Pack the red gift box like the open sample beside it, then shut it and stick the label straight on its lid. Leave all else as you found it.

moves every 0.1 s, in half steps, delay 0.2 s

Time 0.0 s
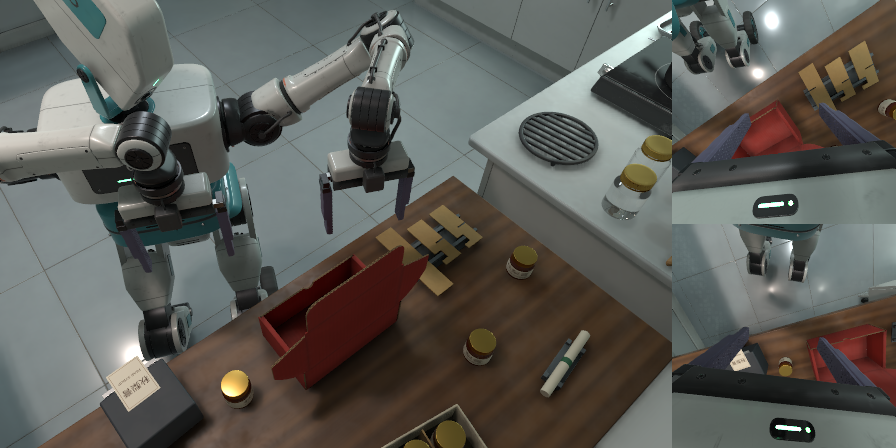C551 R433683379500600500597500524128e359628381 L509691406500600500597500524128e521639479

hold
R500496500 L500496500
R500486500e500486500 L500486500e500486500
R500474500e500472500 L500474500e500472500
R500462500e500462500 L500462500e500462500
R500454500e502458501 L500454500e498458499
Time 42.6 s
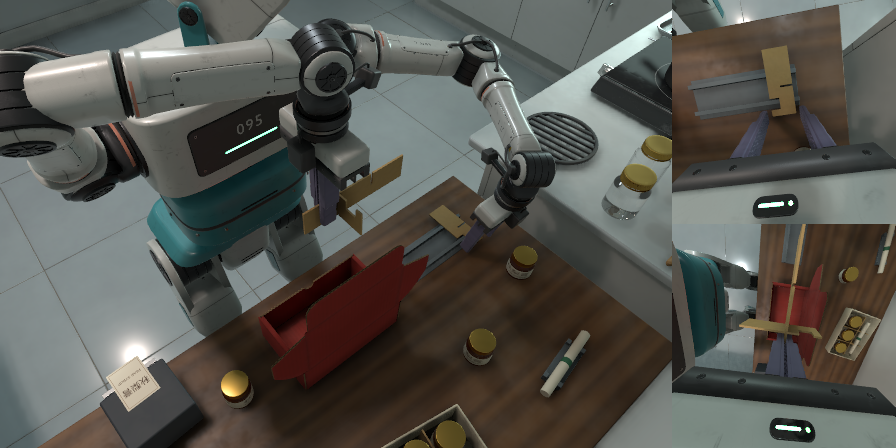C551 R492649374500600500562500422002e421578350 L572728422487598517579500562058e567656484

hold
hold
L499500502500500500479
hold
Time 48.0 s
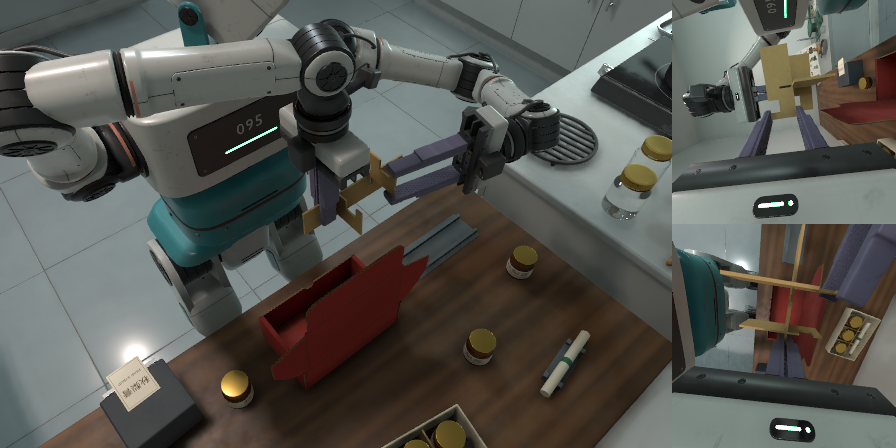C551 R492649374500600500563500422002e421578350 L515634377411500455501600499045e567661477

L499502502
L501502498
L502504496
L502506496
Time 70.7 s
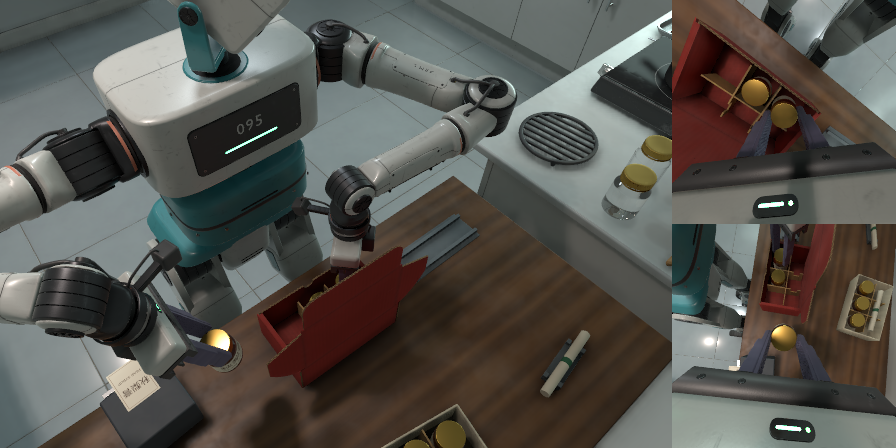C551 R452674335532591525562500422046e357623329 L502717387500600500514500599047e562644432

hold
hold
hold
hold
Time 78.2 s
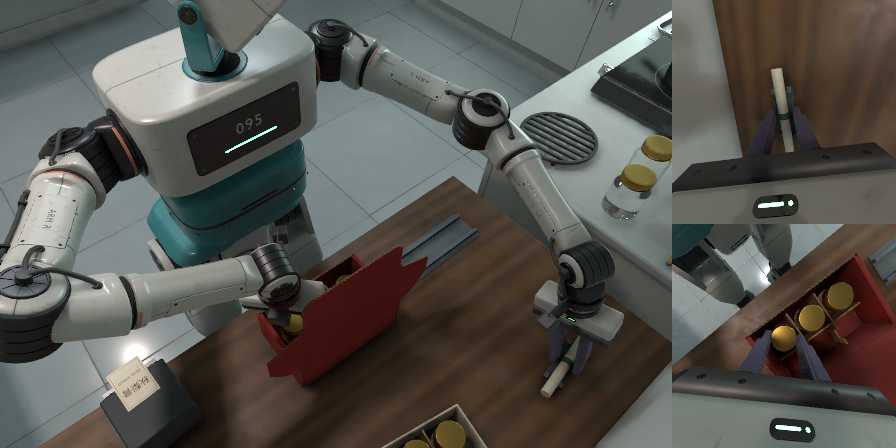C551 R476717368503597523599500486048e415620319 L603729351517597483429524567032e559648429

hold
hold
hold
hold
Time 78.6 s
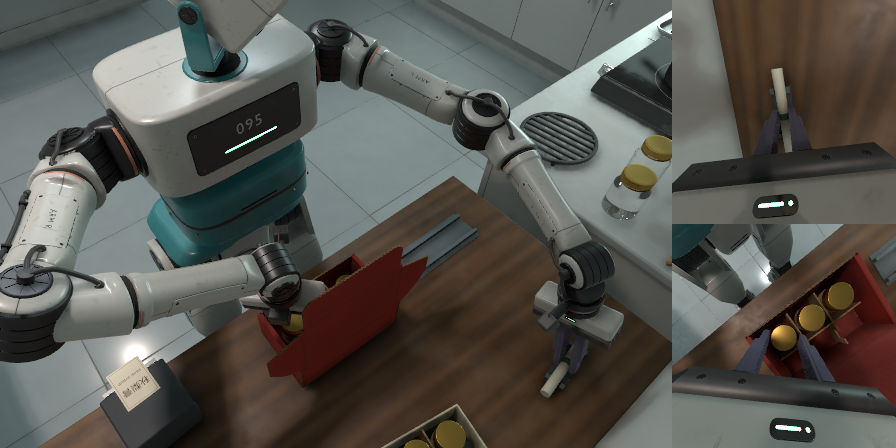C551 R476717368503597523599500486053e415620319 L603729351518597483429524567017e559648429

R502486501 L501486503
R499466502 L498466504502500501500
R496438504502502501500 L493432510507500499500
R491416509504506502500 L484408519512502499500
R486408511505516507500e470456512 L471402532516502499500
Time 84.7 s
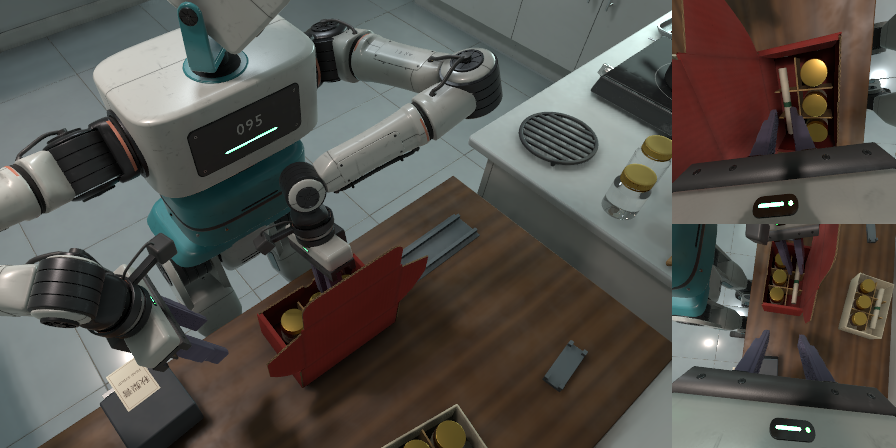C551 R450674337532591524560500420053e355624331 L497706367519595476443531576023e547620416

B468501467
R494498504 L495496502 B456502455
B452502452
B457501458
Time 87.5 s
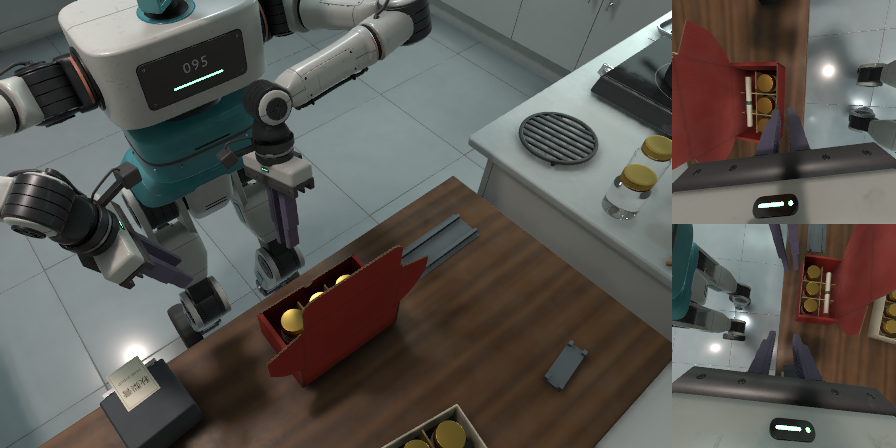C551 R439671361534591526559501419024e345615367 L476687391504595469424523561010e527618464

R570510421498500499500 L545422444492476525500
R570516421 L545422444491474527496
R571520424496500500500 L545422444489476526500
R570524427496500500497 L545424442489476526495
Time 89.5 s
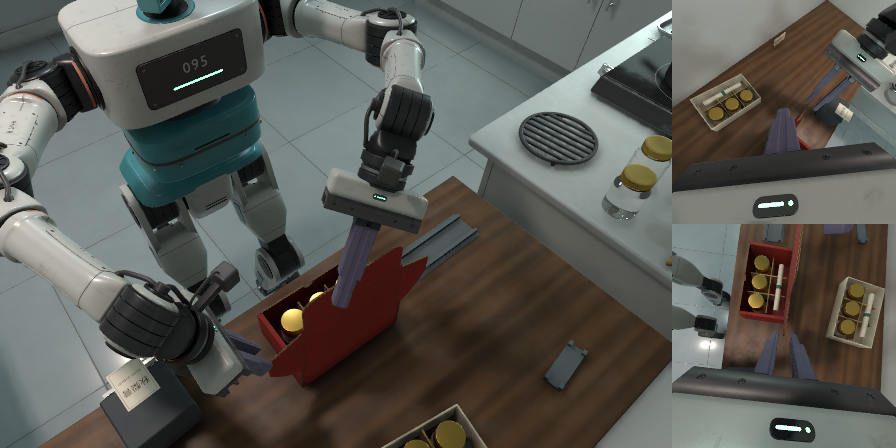C551 R469683333533591524559500420021e387623362 L497658342470576443405470510000e520625454

R522560515 L496526507
R513534509 L492516512
R506514505 L489508513
L493504510
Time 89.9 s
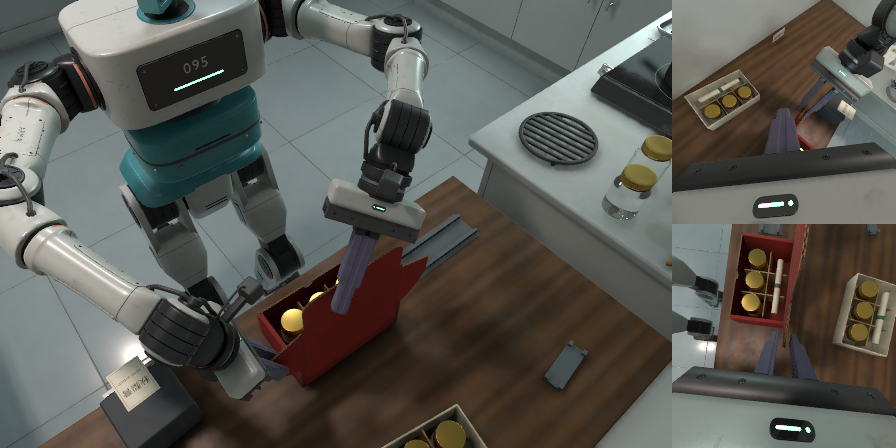C551 R473695336533591524559500419021e389627362 L496663344469576443406469511000e523628456

R500500500
L499500502
hold
R500498500500500500479
hold
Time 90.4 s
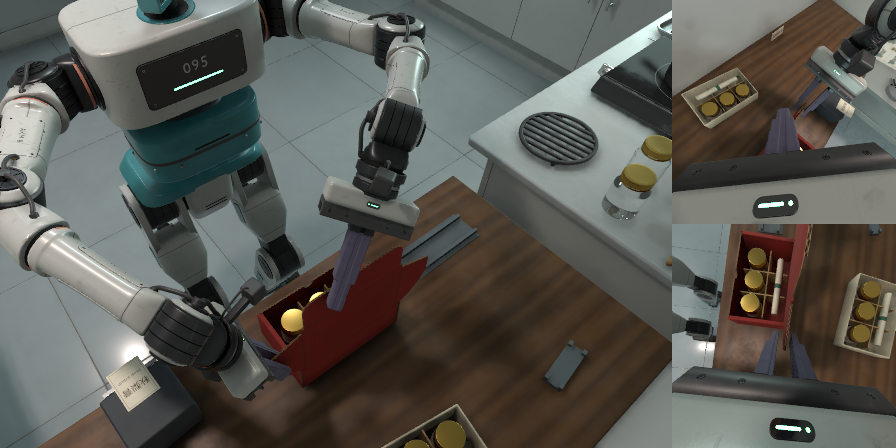C551 R473696336533591524559500419021e389627362 L495664345469576443406469511000e524629457

hold
hold
hold
hold
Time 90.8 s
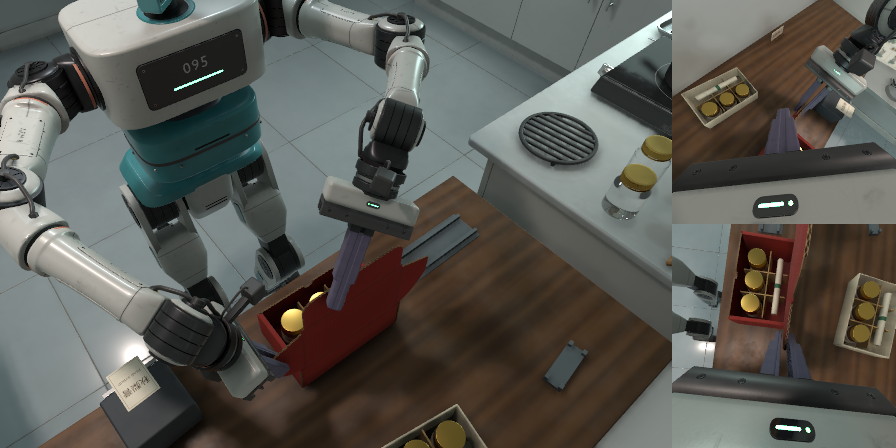C551 R473696336533591524559500419002e389627362 L495664345469576443406469511000e524629457

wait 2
L494500508
L487502518
L481504529e518488522
L476510535e522492529
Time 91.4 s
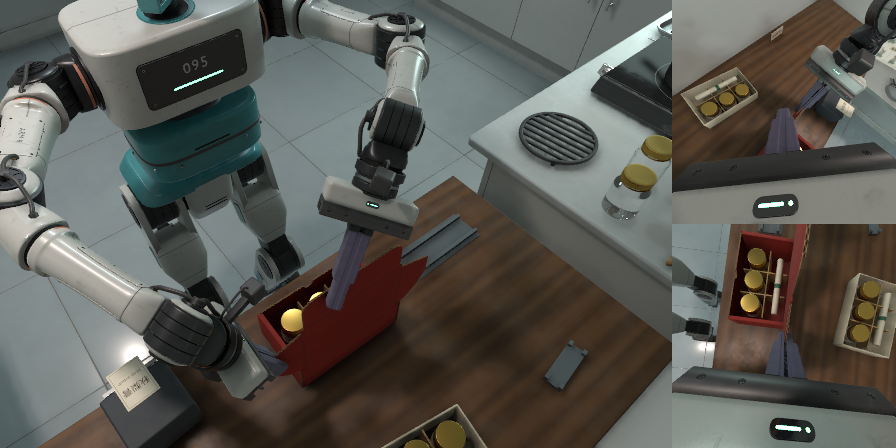C551 R473696336533591524559500419002e389627362 L494664346469576443406469511000e525628458

L475518537
L476526535
L478536531
L482542527
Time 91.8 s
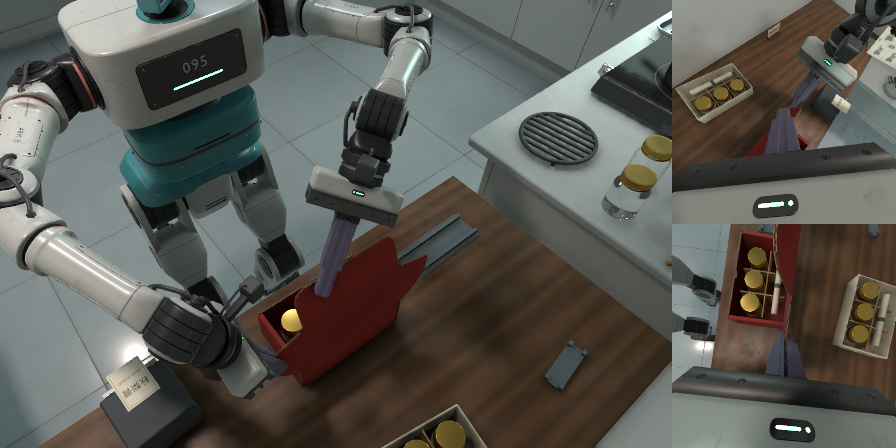C551 R473696336533591523560499420002e389627362 L489665353469575442405469511000e530628464

L488550521
L488550514
L495554506
L500554500
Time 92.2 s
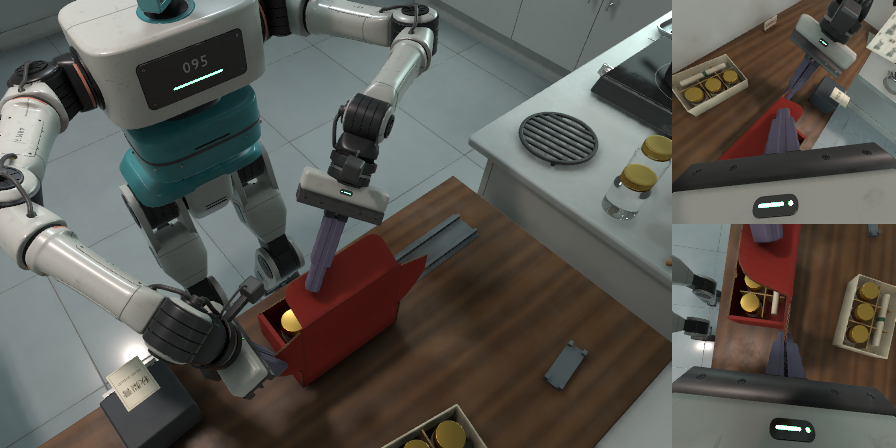C551 R473696336533591523559499420002e389627362 L486673358469575442406469511000e532631467

L505546494
L505534494
L504522497
hold
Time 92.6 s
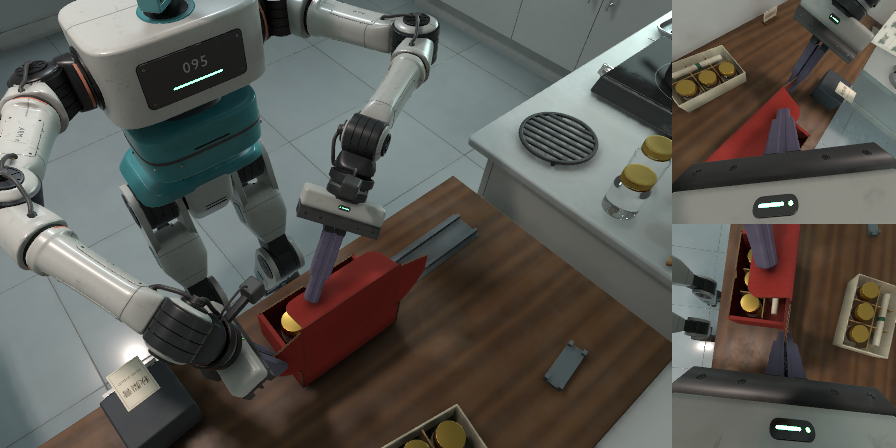C551 R474696336533591524559499419002e389627362 L486682357469575442406469511000e533635467

L500508500503500499500
hold
L500504500
L497490505
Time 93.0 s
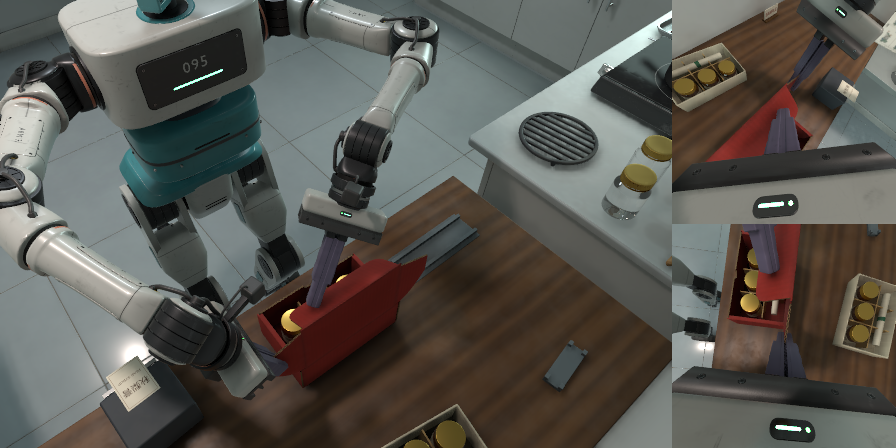C551 R474696336533591524559499419002e389627362 L486683357469575442405469511000e532635467

L494470508
L499446502
L510428489501502498510
L524422478502510496507
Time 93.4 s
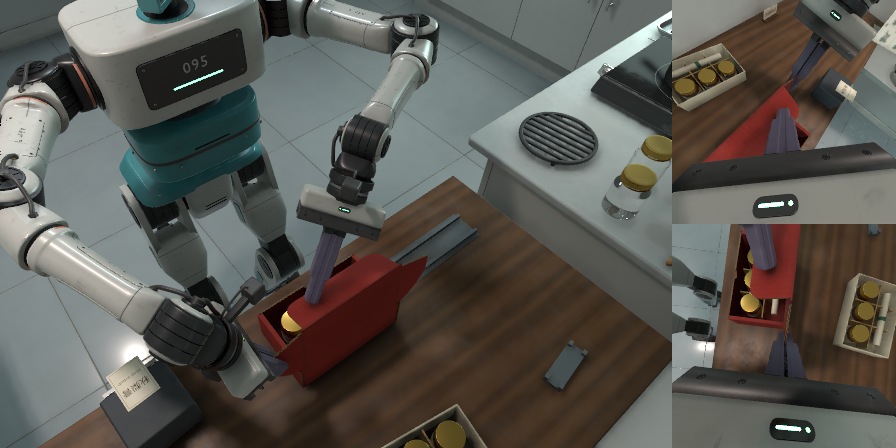C551 R474696336533591524559500419002e389627362 L485678358469576443405469511000e532632467

L540426478504518491509
L561436490506524487500
L575446506504530487514
L584462524504532487500
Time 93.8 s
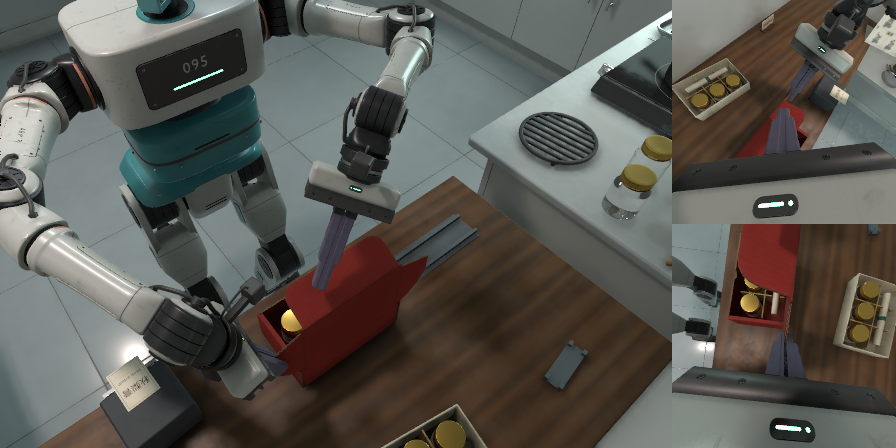C551 R474696336533591524559500419002e389627362 L492662354467579448406473519003e527625461

L589474537503534486515
L587494550503534486500
L582512559503532486503
L577532561501532485500
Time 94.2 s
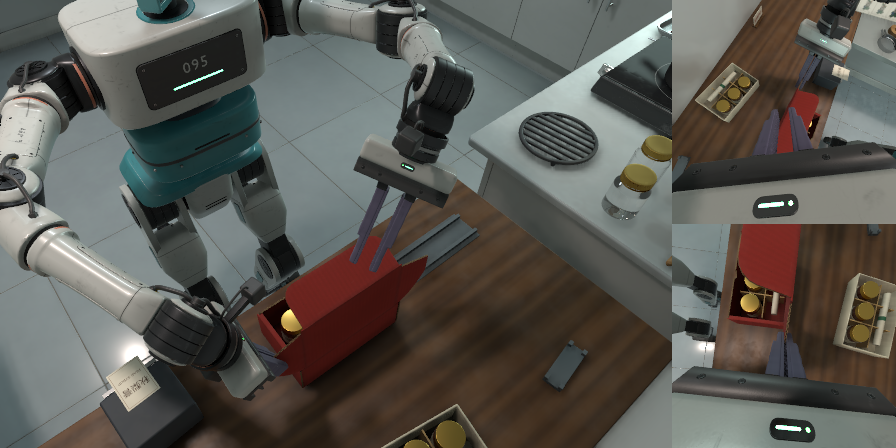C551 R473696336533591524559500419002e389627362 L511655361464583459411481541019e525622459

L572550562499534484500
L565564559499534484500
L556574553500532487500
L550580543498532486500
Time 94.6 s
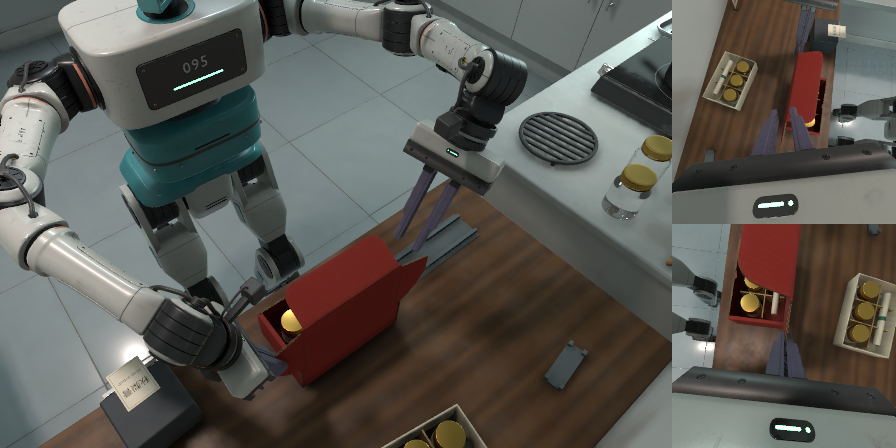C551 R473696336533591524559500419002e389627362 L527663374464588468422491562022e530626465

L543582535498532486500
L527560522499522488500
L512534508501512494500
L504512502
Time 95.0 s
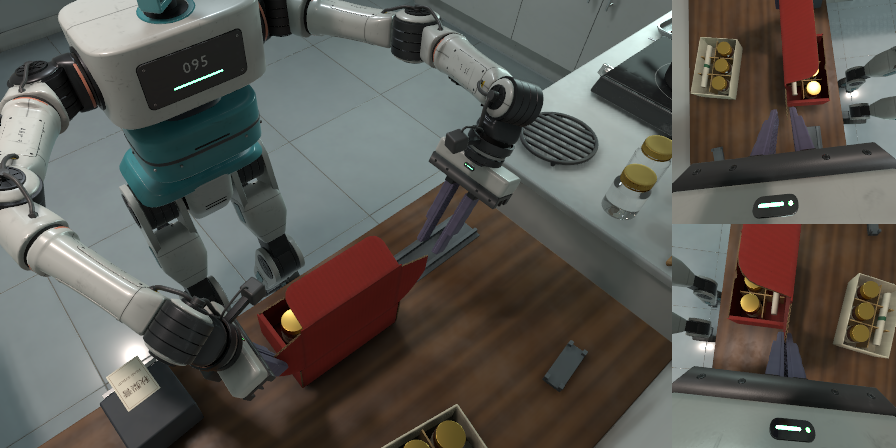C551 R473696336533591524559500419002e389627362 L538681383467591475439499579022e533633469

L500504500500502500500
hold
hold
L492514498500498500500
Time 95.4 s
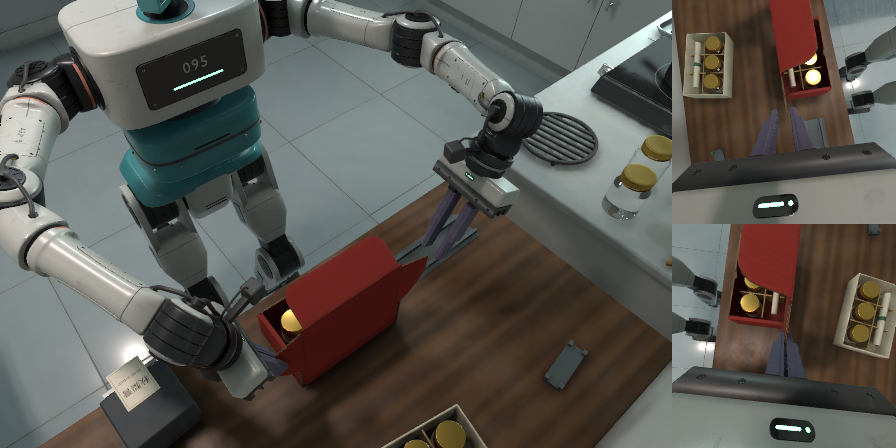C551 R473696336533591524559500419002e389627362 L538682383467591476441500581022e533634468

L486530497
L479548492500498500500
L478558487
L482548487
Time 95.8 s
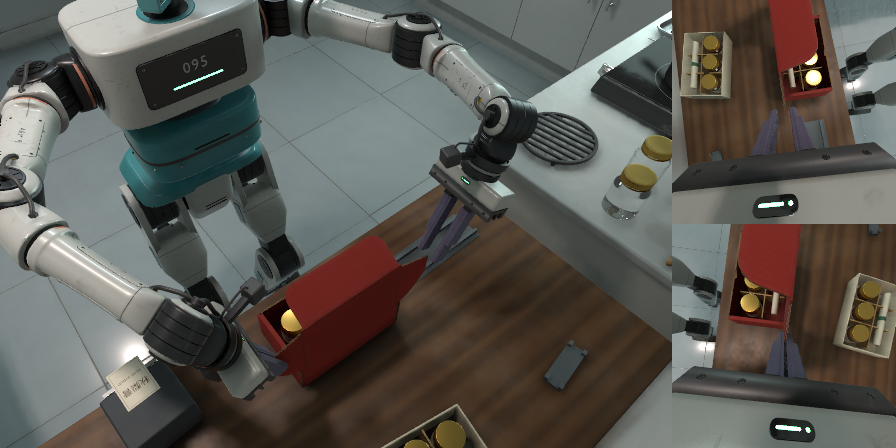C551 R473696336533591524559500419002e389627362 L536687383467591476441500580022e534637469

L490526493
L495510497
hold
hold
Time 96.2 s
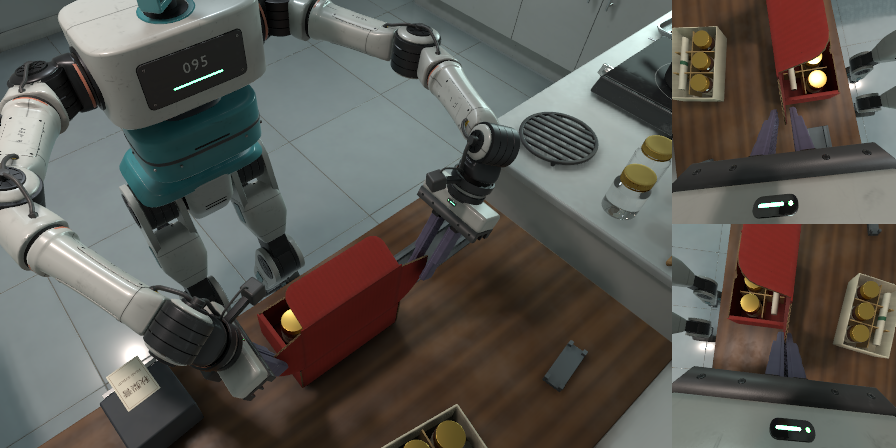C551 R473696336533591524559500419002e389627362 L533695381467591476440500580022e534640469

L500500500500500500478
hold
hold
hold
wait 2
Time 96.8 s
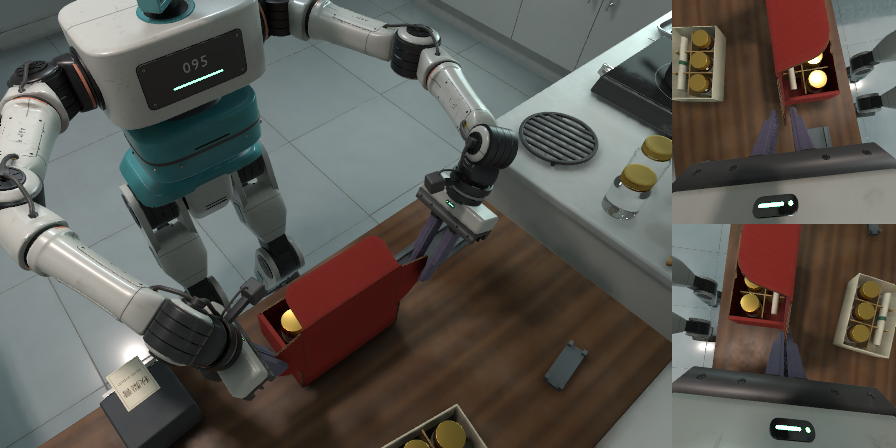C551 R473696336533591524559500419002e389627362 L533696381467591476440500580004e534640469

hold
hold
R499500502500508500500 L499498502500492500500
R497500505500516500500 L496498504500482500500
R496500509500524500500 L492498507500474500500e520494537
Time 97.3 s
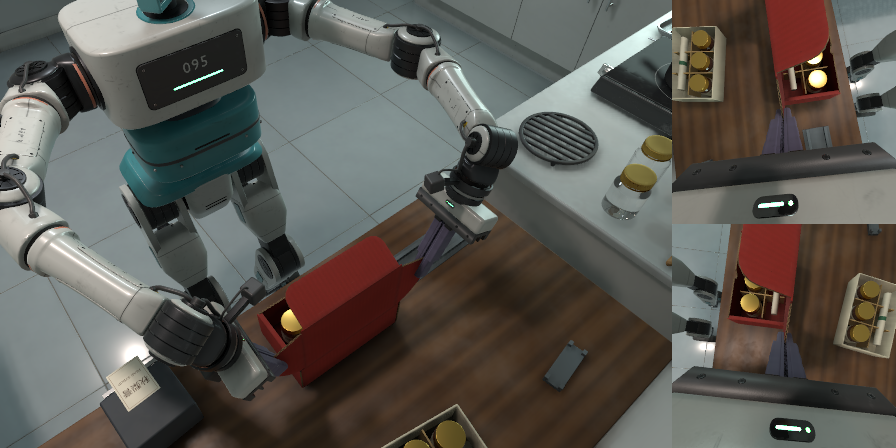C551 R473696336533591523557500418002e388626362 L533696381468591475439500579002e534640470

R494500513500532500500 L491498509500468500500
R493500514500536500500 L488498510502464501500
R495500515500536500500 L488498510502462501500
R495500515502536501500 L487498509502462501500
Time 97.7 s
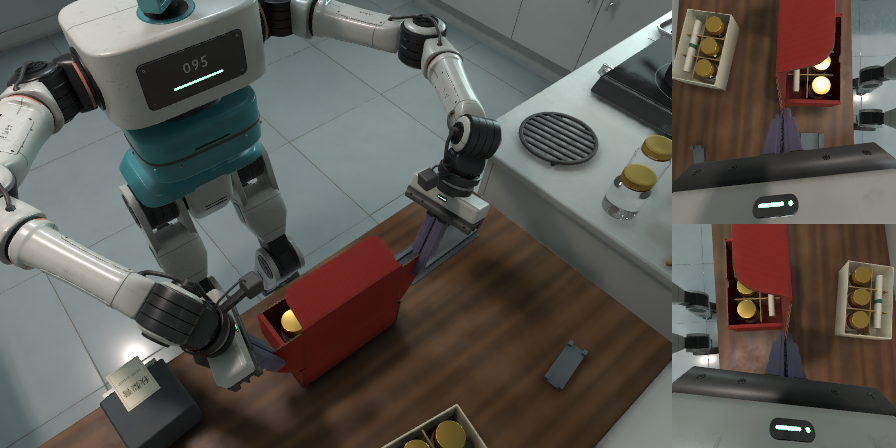C551 R472696339538591515537500407002e380622361 L531696382475591468422501563002e539640479

R496500516502536501500 L487498507502462501500
R496500516500536500500 L486500506502462501500
R498502517500536500500 L486500506502464501500
R499500515502536501500 L486498506502464501500
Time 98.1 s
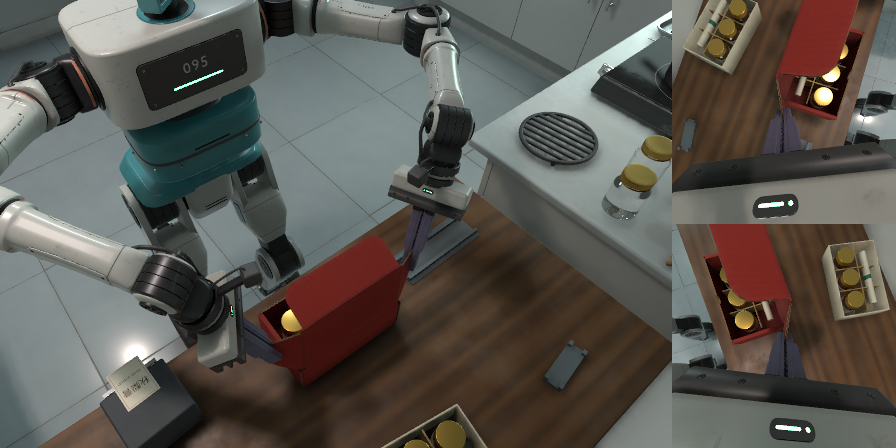C551 R471696342541591504510500401002e374616362 L528696384485591461408501538002e541638485

R501500516502536501500e501480507 L485498504502462501500
R502502514501538503500e503492504 L486500502502462501500
R502502514502538501500e507492504 L486500502502464501500
R504500515502536501500e510494503 L484498501502464501500
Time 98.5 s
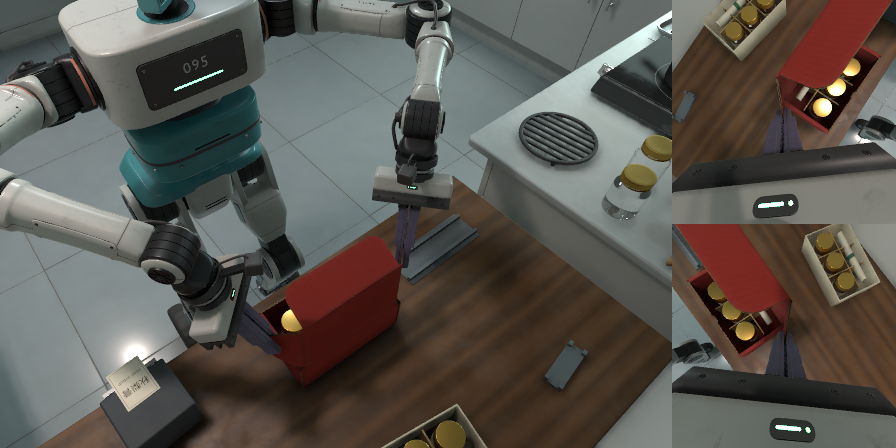C551 R471696345541591492482500402002e374612363 L525696385496591459401501511002e541636487

R504500515501536503500e516492504 L485498499502462501500
R505502513502536501500 L486500497502462501500
R506502514500536500500e527486509 L486500497502464501500
R508500515499536502500e529494505 L486498497502464501500
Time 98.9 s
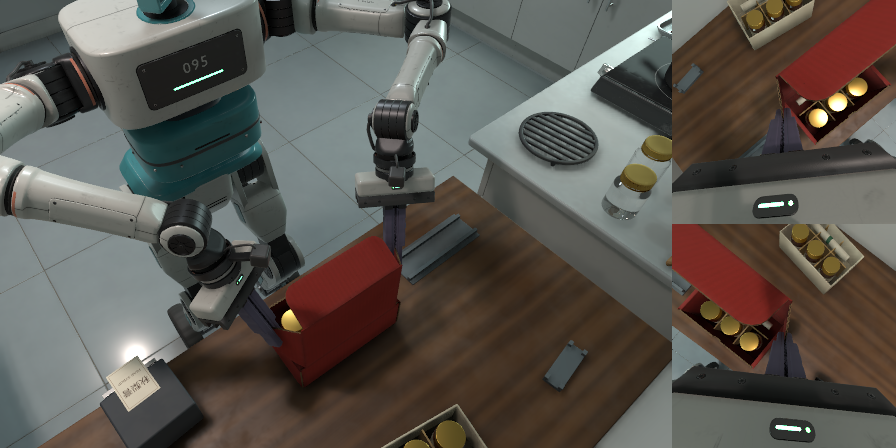C551 R473696348536591481453500412002e377609365 L521696385509591460402500479002e540634484

R509500513500536500500 L486498497502464501500
R507502513498536499500 L484500496498464499500
R507504513496536498500 L484502496496464498500
R505506516492534494500 L485504499491466496500
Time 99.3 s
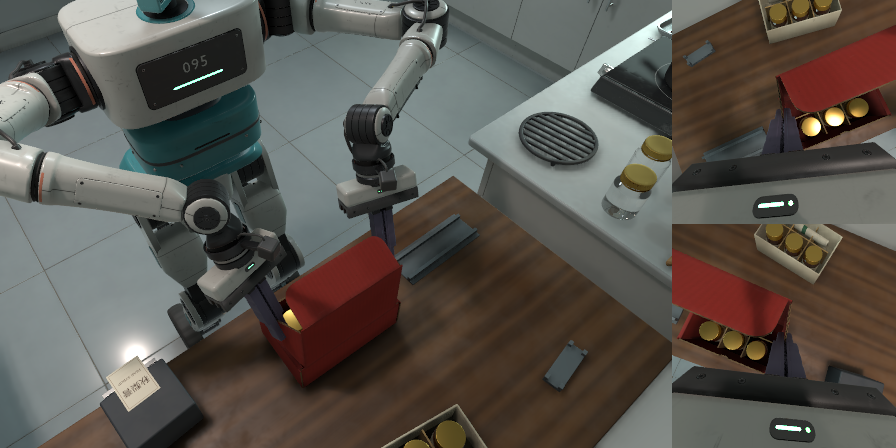C551 R474696351531591472433500426002e383607367 L519696384519591462410500456002e538632478

R501510516487530489500e528492512 L483508503486472493500
R496514516482520487500e513508500 L485512508479480488500e498500495
R492518516478512482500e504522491 L487516513475488483500
R488520514474506480500e504538484 L488518514474496480500
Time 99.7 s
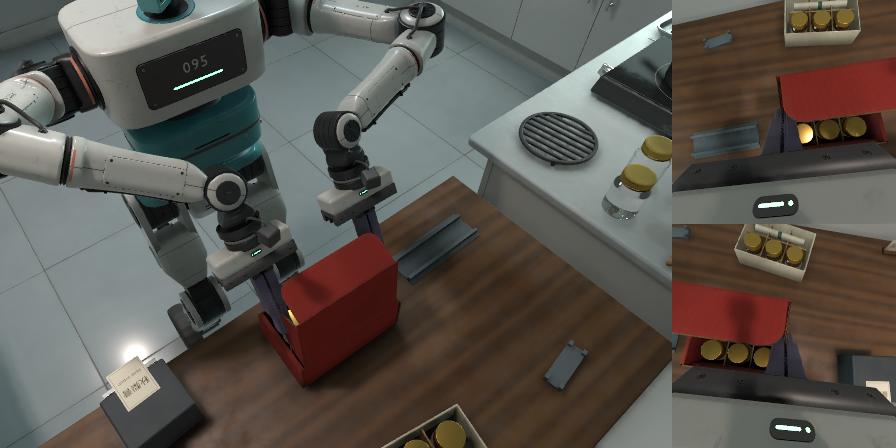C551 R475697354531585457419501442002e388606368 L515697384533584458421500438002e536633474

R488522514472502480500 L490520515472498480500
R489524513472500480500 L491522513472500480500
R490524511474502480500 L492522512474500480500
R494522508478502485500 L494518508477500484500
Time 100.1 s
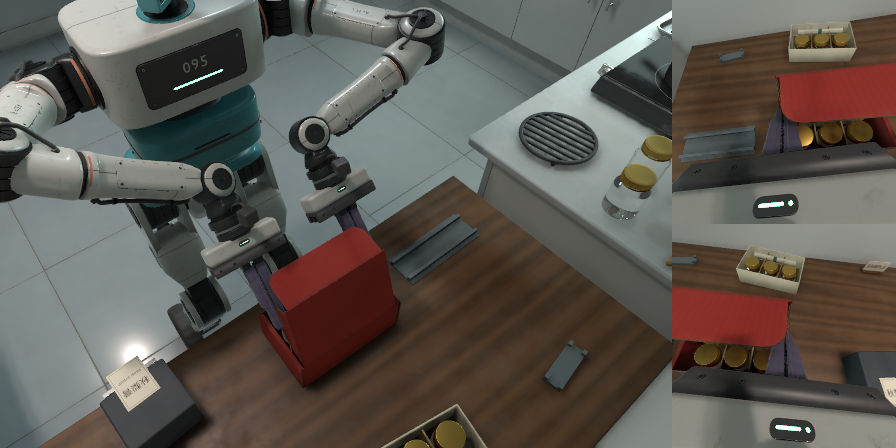C551 R473702357544567440418502443002e391614365 L513702387546567441422499437002e537638475

R496518504482502487500 L495516506481498488500
R496516504485500490500e528530503 L489514504485500490500e482480464
R496516504485500490500e527528504 L491514504487500491500e461414429
R496516503487500491500e530528506 L494514504487502491500e435392414
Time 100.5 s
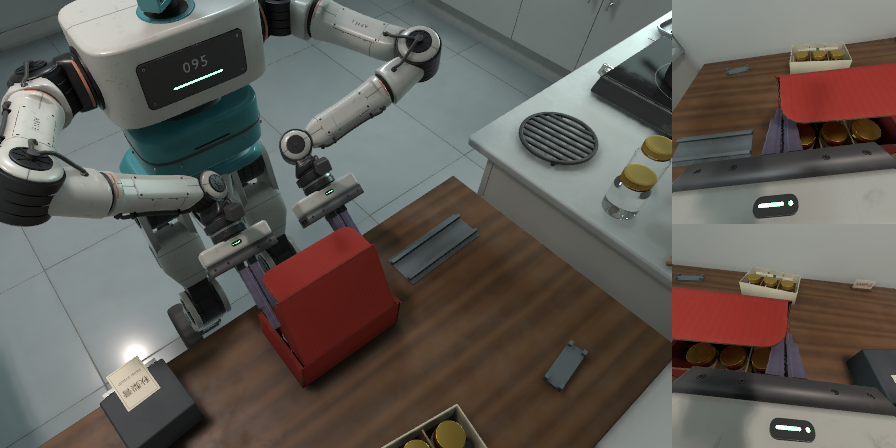C551 R471706359551549429418503443002e397623365 L511706389554549431422497437002e535642471

R496512503490500493500e528520507 L498510504490502493500e437424433
Le465460467
R500504500500502500500
L500500500502500501500
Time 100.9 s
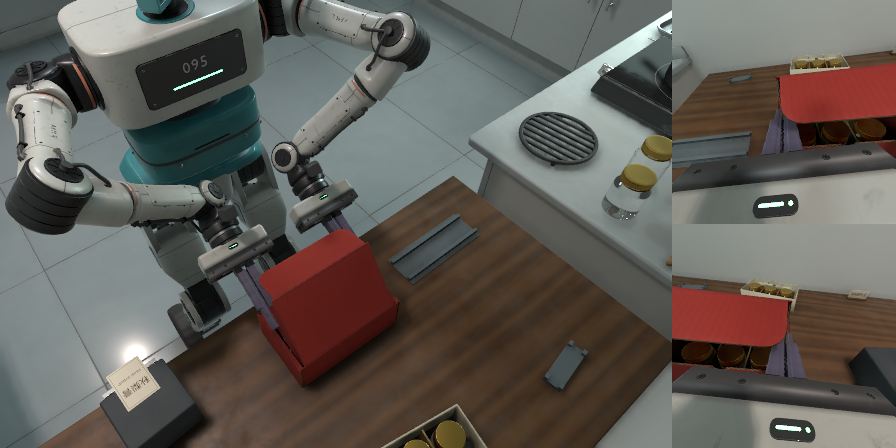C551 R471707360553542426418503442002e402627366 L511707389556542428422497438002e524627457

hold
hold
L500500500501500503522
hold
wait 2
